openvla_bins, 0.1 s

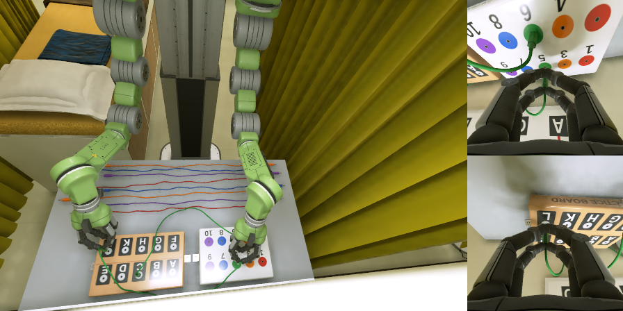R -394 257 665, -6 84 55, 97 -7 23, 0, tips 18 -3 145, 18 6 146, -18 8 147, -18 -7 147. L 24 308 687, -22 85 48, 97 22 5, 0, tips 18 4 145, 18 -5 145, -18 -8 147, -18 8 147. Base. Camera 851, 16 -52 -84

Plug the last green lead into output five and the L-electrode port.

128 129 130 128 128 128 0 128 128 128 128 128 128 128 128 128 128 128 128 128 130 130 128 128 128 0 128 128 128 128 128 128 128 128 128 128 128 128 128 128 128
